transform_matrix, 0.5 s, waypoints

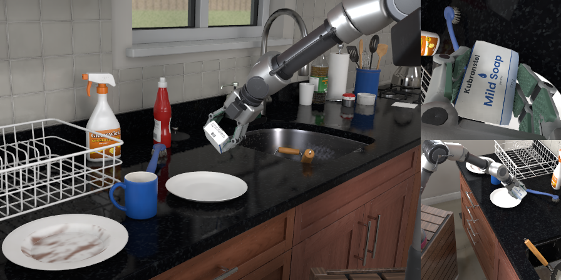R 777 394 133, 46 41 -79, -51 -60 -61, 66. Camera -555 592 498, 95 -12 -27, -12 -99 3
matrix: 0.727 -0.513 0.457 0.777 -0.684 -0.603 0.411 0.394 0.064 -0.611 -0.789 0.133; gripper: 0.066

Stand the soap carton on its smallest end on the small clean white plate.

matrix: 0.380 -0.869 0.317 0.720 -0.822 -0.161 0.546 0.415 -0.423 -0.468 -0.776 0.123; gripper: 0.063
